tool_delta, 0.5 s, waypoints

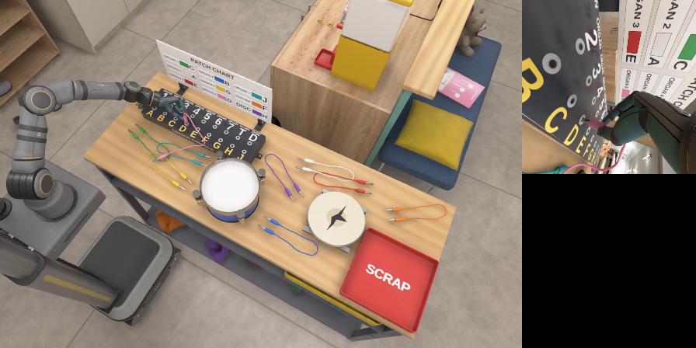R -314 1170 850, 55 65 -53, 70 0 72, 0, tips 13 31 104, 13 49 105, 6 38 53. Base. Camera 1259, 0 89 45, 100 0 0

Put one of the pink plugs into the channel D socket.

R503500503500500500500t500499500i500501500m500500500 B500500500
